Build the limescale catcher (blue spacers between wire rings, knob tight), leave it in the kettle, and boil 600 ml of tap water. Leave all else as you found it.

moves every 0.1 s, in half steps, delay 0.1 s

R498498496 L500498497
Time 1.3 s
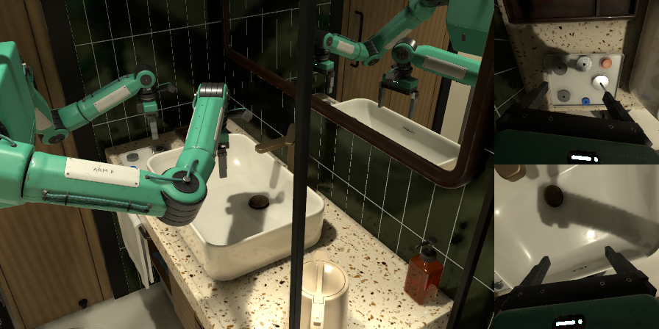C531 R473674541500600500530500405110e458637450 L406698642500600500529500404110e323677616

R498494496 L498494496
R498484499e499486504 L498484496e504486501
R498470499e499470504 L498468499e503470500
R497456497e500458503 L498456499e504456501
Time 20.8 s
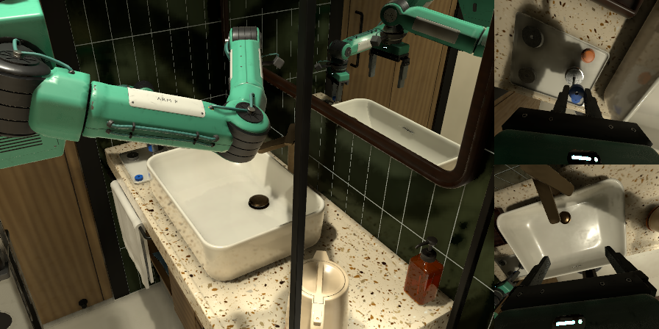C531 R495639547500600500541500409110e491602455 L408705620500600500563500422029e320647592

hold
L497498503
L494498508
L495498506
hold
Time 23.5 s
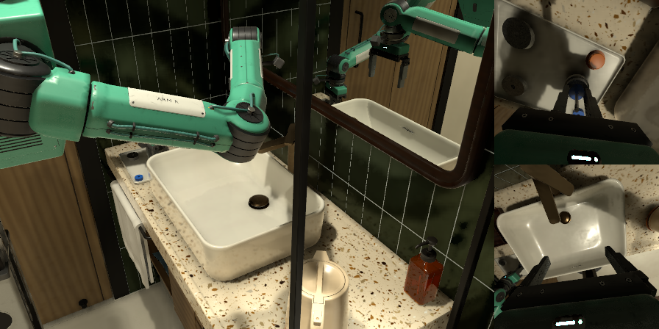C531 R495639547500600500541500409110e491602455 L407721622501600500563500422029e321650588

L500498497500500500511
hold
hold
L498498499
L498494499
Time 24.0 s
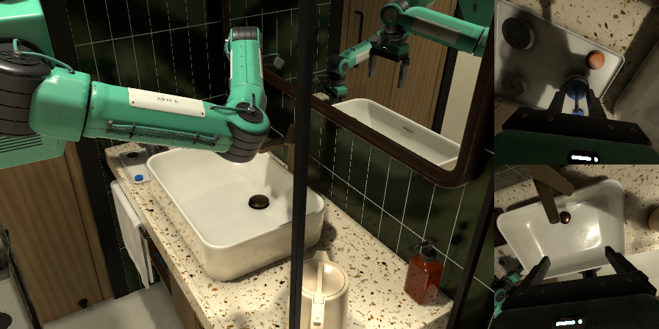C531 R495639547500600500541500409110e491602455 L407721621501600500563500422040e322650588

L498470499
L497442500
L491420505
L479418514500502500503
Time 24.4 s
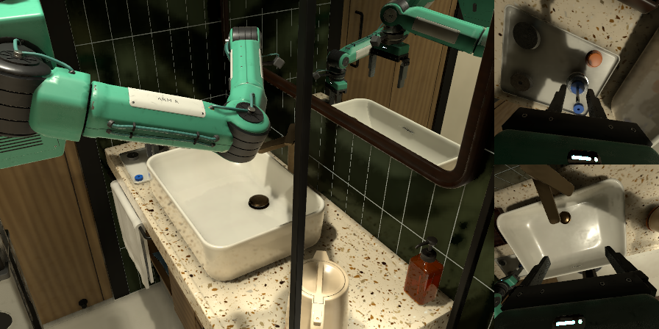C531 R495639547500600500541500409110e491602455 L407711622501600500563500422040e319647591

L454446532500504500500
L430486552500504500511
L419516563500506500500
L421528563500506500508
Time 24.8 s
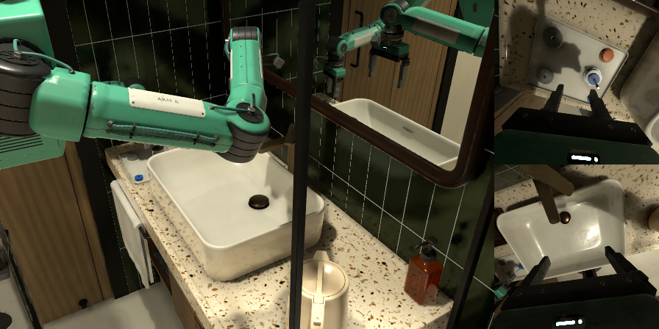C531 R495639547500600500541500409110e491602455 L394706632501600500560500420051e309640594

L430538554500506500500
L441542545
L463542527502504501500
L484536510
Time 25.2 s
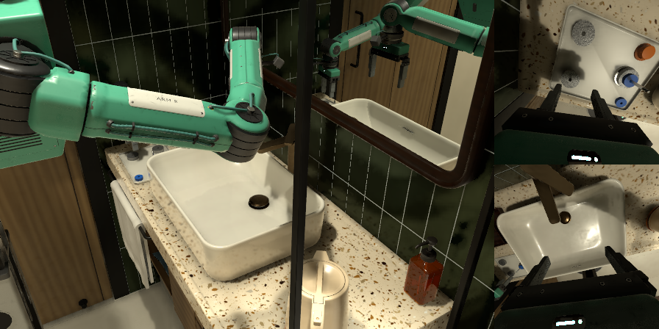C531 R495639547500600500541500409110e491602455 L382715642501600500558500418059e305637595

L497522500
hold
hold
L498496496
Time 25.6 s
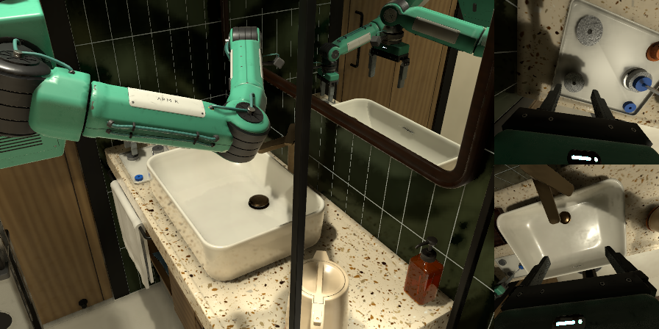C531 R495639547500600500541500409110e491602455 L382718642500600500557500418059e306638594

hold
hold
hold
L499518502
L499540507
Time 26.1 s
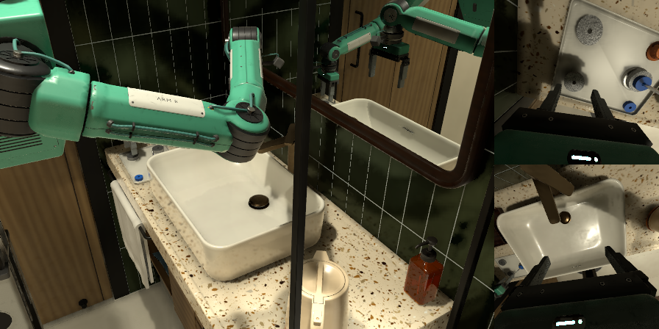C531 R495639547500600500541500409110e491602455 L382718642500600500557500418059e306638594

L499546507
L499536507
L499520502
hold
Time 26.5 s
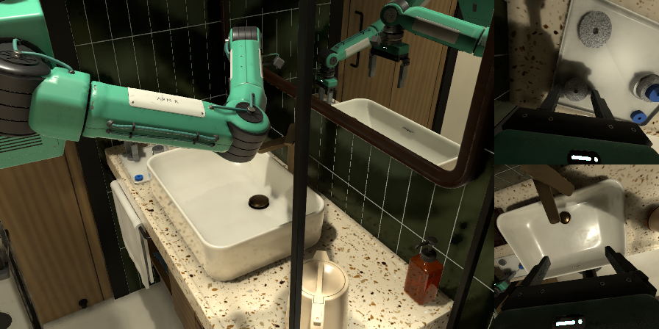C531 R495639547500600500541500409110e491602455 L382727644500600500557500418059e310641594

L500498497500500500482
hold
hold
hold
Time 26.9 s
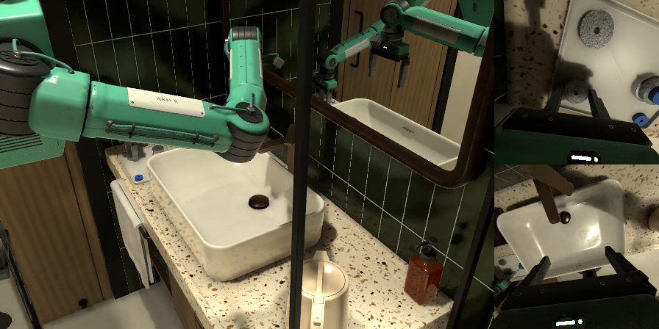C531 R495639547500600500541500409110e491602455 L382727644500600500557500418044e310641594

hold
hold
L500468497
L503436493
L523416478500498500500e489488504
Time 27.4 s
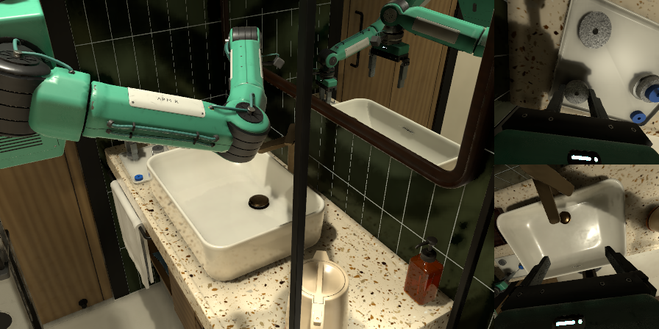C531 R495639547500600500541500409110e491602455 L383721643500600500557500418044e308639595

L544420455500496500500e504500501
L562426442500494500500
L570438436500494500500
L574460434500494500500
